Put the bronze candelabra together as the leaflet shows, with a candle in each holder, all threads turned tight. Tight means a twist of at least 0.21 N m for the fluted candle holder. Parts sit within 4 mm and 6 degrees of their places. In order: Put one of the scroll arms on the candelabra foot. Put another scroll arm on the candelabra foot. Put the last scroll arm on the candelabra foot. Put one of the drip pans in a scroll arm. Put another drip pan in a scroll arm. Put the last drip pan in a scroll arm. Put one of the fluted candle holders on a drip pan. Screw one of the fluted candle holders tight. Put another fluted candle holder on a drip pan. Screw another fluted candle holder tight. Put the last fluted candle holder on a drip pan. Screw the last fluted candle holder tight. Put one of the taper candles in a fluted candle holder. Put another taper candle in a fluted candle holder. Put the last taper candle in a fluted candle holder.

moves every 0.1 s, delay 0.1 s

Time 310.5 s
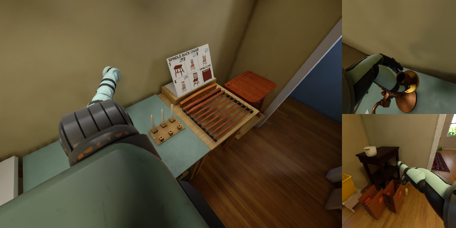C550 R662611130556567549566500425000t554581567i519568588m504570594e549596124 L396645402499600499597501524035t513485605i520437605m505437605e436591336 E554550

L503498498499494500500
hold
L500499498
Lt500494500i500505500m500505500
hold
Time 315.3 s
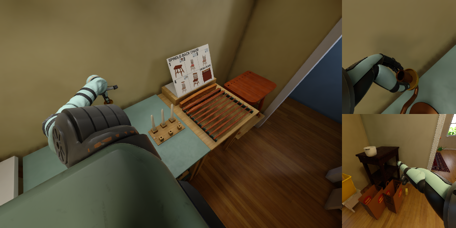C550 R662611130556567549566500425000t554581567i519568588m504570594e549596124 L397645402500600498573498432034t513484605i521438605m505437605e413591313 E554550

L501499500500446502500
L502499500500459502500
L502499500498481502500
L501499499498495501500
hold
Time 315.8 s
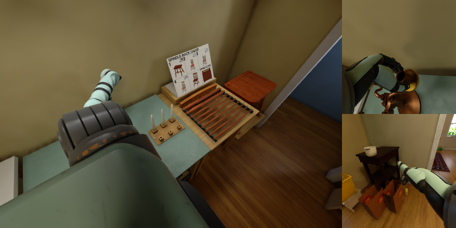C550 R662611129556567549566500425000t554581567i519568588m504570594e549596124 L397645402499600498599500484034t513484605i521438605m505437605e425596324 E554550

hold
hold
Lt500496500i499503500m500503500
Lt500494500i499505500m500505500
Lt500494500i500505500m500505500
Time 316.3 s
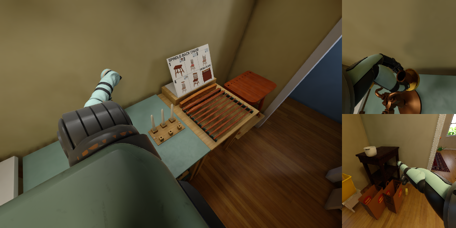C550 R662611130556567549566500425000t554581567i519568588m504570594e549596124 L397645402499600497599500484029t513482605i520440605m505440606e425596324 E554550

Lt500499500i500505500m500506500
Li500501500m500506500
Lt500496499i500502499m500501499
Lt501490498i500503499m500501499
hold
L501499500500503500500m500502499
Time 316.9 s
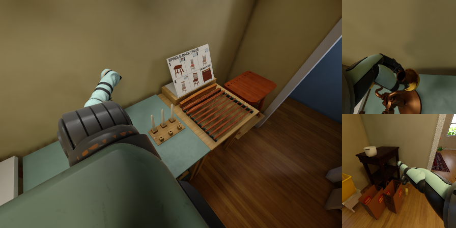C550 R662611130556567549566500425000t554581567i519568588m504570594e549596124 L397645402499600497599500484025t513480605i520443605m505443605e425596324 E554550

L500498501500522499500m500503499
L500498501500543499500
L500499500500552498500
L500499500500554498500t500491498i499504499m500504499
L501499500500555498500t500490498
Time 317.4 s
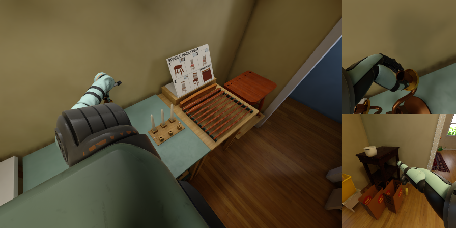C550 R662612130556567549566500425000t554581567i519568588m504570594e549596124 L397645402499600497570498428024t514480605i521443605m505443605e411590312 E554550

L501499500499554498500
L500498501500552498500t499491498i499505499
L499498502500551498500m500505498
L499498502500549498500
L500498502500546498500
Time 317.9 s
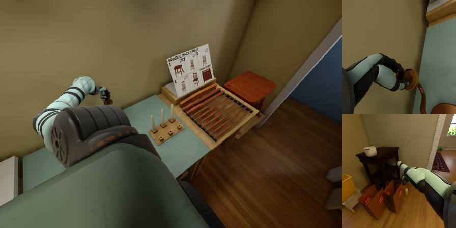C550 R662611130556567549566500425000t554581567i519568588m504570594e549596124 L397645402498600496477496403024t514479605i520442605m505443605e410584316 E554550

L502498501501535498500
L504498500501517498500
hold
Lt499492498m500502499
L501497500t499493498i500504499
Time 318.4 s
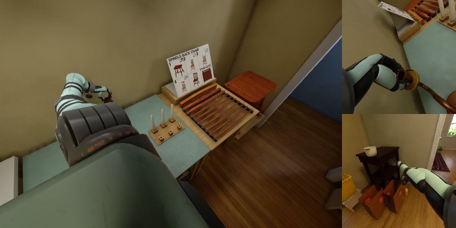C550 R662611130556567549566500425000t554581567i519568588m504570594e549596124 L397645402500600498440498420024t513479605i520442605m505443605e416582326 E554550

hold
Lt500497500i500502500m500501500
Lt500499500i499500500m500501500
Lt500501500i500499500m500499500
Lt500501500i500498500m500498500
Lt500502500i500497500m500497500
Lt500502500i500497500m500497500
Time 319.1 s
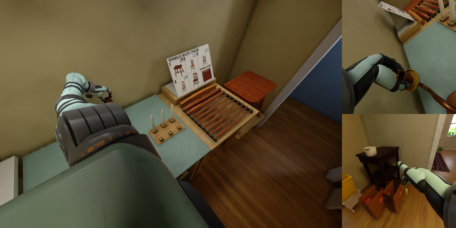C550 R662611130556567549566500425000t554581567i519568588m504570594e549596124 L397645402500600498440498420028t513482605i520441605m506442605e416582326 E554550

Lt500503500i500497500m500497500
hold
Lt500501500m500498500
hold
L500499500499490501500
L500499500499472502500
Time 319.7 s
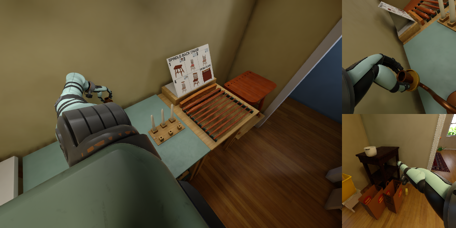C550 R662611130556567549566500425000t554581567i519568588m504570594e549596124 L397645402500600498442498418034t513484605i520437605m506438605e414583323 E554550

L500499499501459502500
L501498498502454501500
L503499499501453500500e490500481
L504500500501451500500e503514491
L502499502502447502500
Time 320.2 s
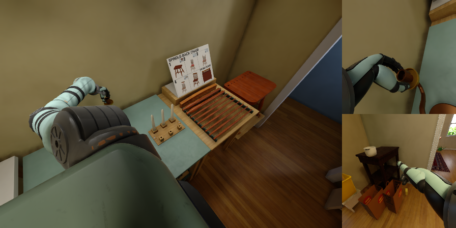C550 R662611130556567549566500425000t554581567i519568588m504570594e550596125 L397646402500600496518496402034t513484605i520437605m506438605e407585310 E554550

L501498502501446503500
L500498502501447502500
L500499501500446502500
L500499500500448502500
L501499500499467502500
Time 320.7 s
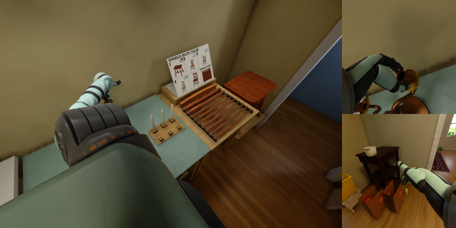C550 R662611130556567549566500425000t554581567i519568588m504570594e549596124 L397645402500600499593499464034t513484605i520437605m506438605e422595322 E554550

L502499500
L502498499499498501500
hold
L500499499
Lt500496500i500503500m500502500
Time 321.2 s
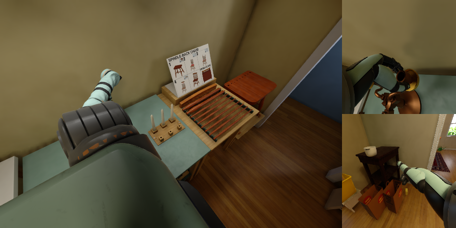C550 R662611130556567549566500425000t554581567i519568588m504570594e549596124 L397645402499600498599501483034t513484605i520437605m506438605e425595324 E554550

Lt500494500i500506500m500505500
Lt500494500
Lt500499500i500506500m500505500
Li500501500m500505500
Lm500505500
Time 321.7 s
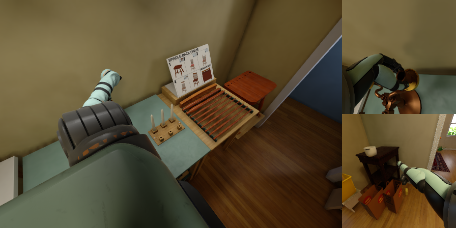C550 R662611130556567549566500425000t554581567i519568588m504570594e549596124 L397645402499600498599501483026t512482605i520443606m506444605e424595324 E554550

Lt500496499i499503499m500500499
Lt501491498i499505499m500501499
L501499501500502500500
L501498501500520499500
L500498501500541499500m500502499
L500498500500551499500t500492499i500505499m500503499
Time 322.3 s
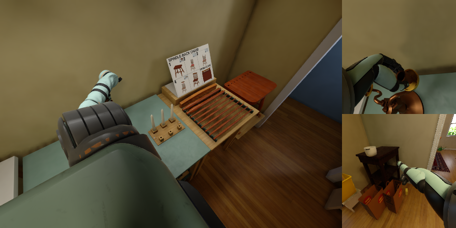C550 R662611130556567549566500425000t554581567i519568588m504570594e549596124 L397645402499600497589500454024t513480604i520444606m505443605e417594318 E554550

L500498499500554498500t500491498
L501499500499555498500t500490498i499506499m500504499
L501499500499554498500t499490498
L500499500500551498500t499491498
L499498501500549498500
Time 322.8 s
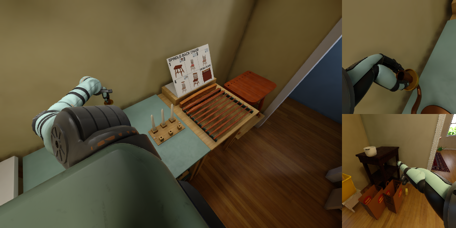C550 R662611130556567549566500425000t554581567i519568588m504570594e549596124 L397646402499600496508497400023t514479605i520443606m506443605e406583310 E554550

L499498501500547498500
L500498501500546498500
L502498501500539498500
L503498501501521499500
hold
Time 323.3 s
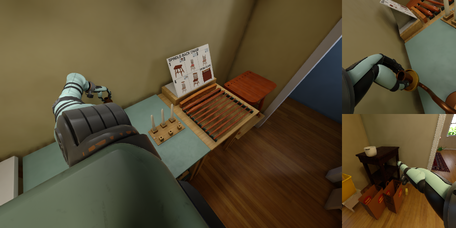C550 R662611129556567549566500425000t554581567i519568588m504570594e549596124 L397645402499600498441498419024t514480605i520444606m505444605e416582325 E554550

hold
Lt498492498i500505498m500503499
L501498500t499497500i500502500m500501500
Lt500501500i500499500m500499500
hold
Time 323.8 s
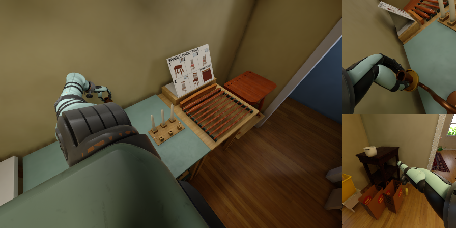C550 R662611130556567549566500425000t554581567i519568588m504570594e549596124 L397645402499600498440498420026t513482605i520443606m505443605e416582326 E554550

Lt500502500i499498500m500498500
Lt500502500i500497500m500497500
Lt500504500i500495500m500495500
Lt500503500i500495500
Lt500501500
Li500499499
L501499500500499500500
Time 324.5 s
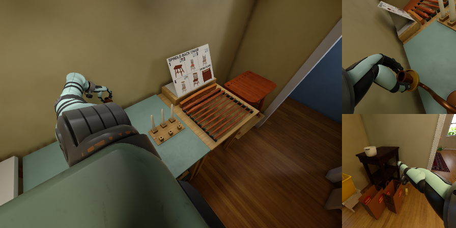C550 R662611130556567549566500425000t554581567i519568588m504570594e549596124 L397645402499600498440498420035t513485605i520437606m506438605e416582326 E554550

L500499500499485501500
L500499500499467501500t499499500
L501498498501457501500
L501498498501455501500e479491472
L503499499501454500500e492501484
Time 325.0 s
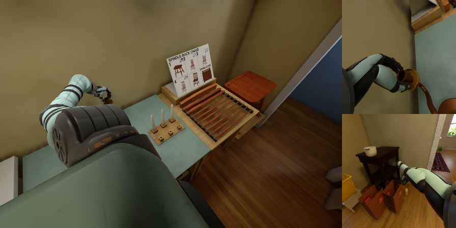C550 R662611130556567549566500425000t554581567i519568588m504570594e550596124 L397645402498600496487496401034t513484605i520437605m506438605e406582312 E554550

L504500500502452501500
L502499502502450502500
L500499502501448502500
L500499501500447502500
L500499500500446502500
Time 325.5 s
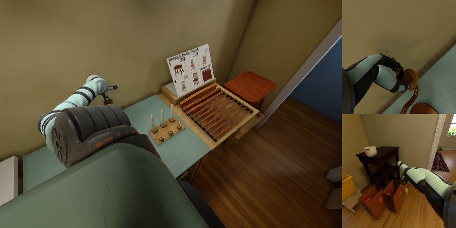C550 R662611130556567549566500425000t554581567i519568588m504570594e549596124 L397645402500600498573498432034t512484605i520437605m506438605e413590315 E554550

L501498500500450503500
L502498500499469502500
L502499500499489501500
L501499499499498501500
hold
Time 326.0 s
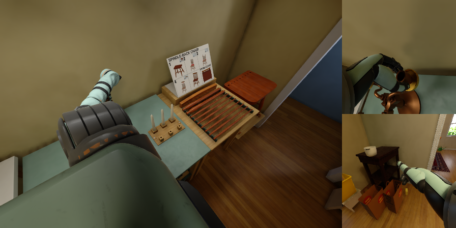C550 R662611129556567549566500425000t554581567i519568588m504570594e549596124 L397645402499600498599500483034t512484605i520437605m506438605e423594324 E554550

hold
Lt500496500i500502500m500503500
L501499501t500494500i500504500m500505500
Lt500494500i500504500m500505500
Lt500499500i500504500m500505500
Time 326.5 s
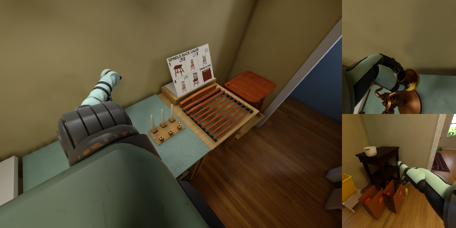C550 R662611130556567549566500425000t554581567i519568588m504570594e549596124 L397645402499600498599501483028t512481605i520440605m506441605e423594324 E554550

Li500504500m500505500
Li500504500m500500499
Lt501495499i500499500m500501499
Lt501490498i499500500m500502499
L501499500500504500500m500503499
